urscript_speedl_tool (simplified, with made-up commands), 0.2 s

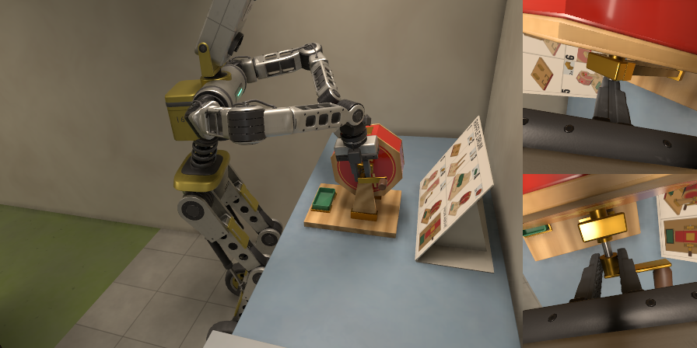R 224 611 1021, 19 98 8, 92 -15 -35, 21. L 292 617 1201, 58 69 -43, -66 71 24, 0. Base. Camera 808, -5 49 87, 99 11 0

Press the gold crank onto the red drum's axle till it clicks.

right: speedl(in_tool([0.040, -0.005, 0.004, 0.00, 0.00, 0.00]), a=5)
right: rq_move(255)
left: speedl(in_tool([0.000, 0.000, 0.000, 0.00, 0.00, 0.00]), a=5)
left: rq_move(254)
set_base([0.000, 0.000, 0.00])
